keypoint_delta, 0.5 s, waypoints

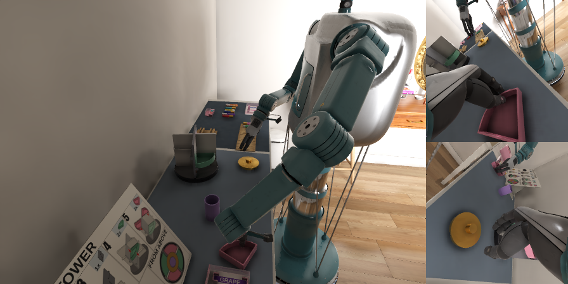R 144 568 964, -35 92 16, -46 -2 -89, 44, tips 15 17 125, 24 77 126, 7 77 125. L 81 642 493, 10 99 -1, -8 0 -100, 0, tips 15 -38 125, 24 -53 126, 7 -53 126. Base. Camera 1465, -1 49 87, 100 2 0

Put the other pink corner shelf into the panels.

R525516473489494511489496501t500500500i500500500m500500500 L500500500t501489496i499505498m499504497 B500500500
